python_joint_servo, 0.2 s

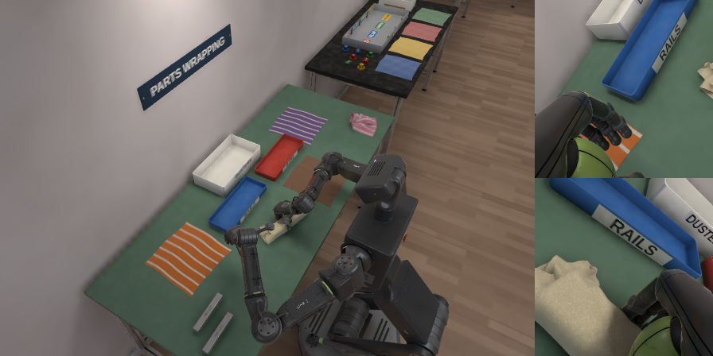R joints 72 20 -86 117 37 -103 96, 427 -15 18, 0 -1 -100, 99 -11 0, 37, tips 22 2 124, 22 56 127, 4 52 128, -13 50 122, -28 84 110. L joints 71 66 -58 117 78 -72 19, 464 240 130, -1 0 -100, -86 50 1, 38, tips 15 -20 124, 21 -73 125, 4 -73 125, -12 -74 121, -27 -76 109. Torso joints 342. Base. Camera -80 890 1407, 37 -58 -73, -85 -53 -1
right.servo_j([1.258, 0.347, -1.493, 2.050, 0.645, -1.798, 1.675])
right.gripper.move(0.037)
right.move_thumb(0.022, 0.002, 0.124)
right.move_index(0.022, 0.056, 0.127)
right.move_middle(0.004, 0.052, 0.128)
right.move_ring(-0.013, 0.050, 0.122)
right.move_little(-0.028, 0.084, 0.110)
left.servo_j([1.238, 1.149, -1.007, 2.041, 1.362, -1.253, 0.328])
left.gripper.move(0.038)
left.move_thumb(0.015, -0.020, 0.124)
left.move_index(0.021, -0.073, 0.125)
left.move_middle(0.004, -0.073, 0.125)
left.move_ring(-0.012, -0.074, 0.121)
left.move_little(-0.027, -0.076, 0.109)
torso.move(0.342)
base.move(0.000, 0.000, 0.000)

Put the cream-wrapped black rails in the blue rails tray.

right.servo_j([1.266, 0.346, -1.481, 2.057, 0.656, -1.809, 1.674])
right.gripper.move(0.022)
right.move_thumb(0.020, 0.060, 0.108)
right.move_index(0.018, 0.025, 0.112)
right.move_middle(0.006, 0.035, 0.118)
right.move_ring(-0.011, 0.044, 0.120)
left.servo_j([1.238, 1.150, -1.007, 2.042, 1.362, -1.253, 0.329])
left.gripper.move(0.039)
left.move_thumb(0.015, -0.019, 0.124)
left.move_little(-0.027, -0.075, 0.109)
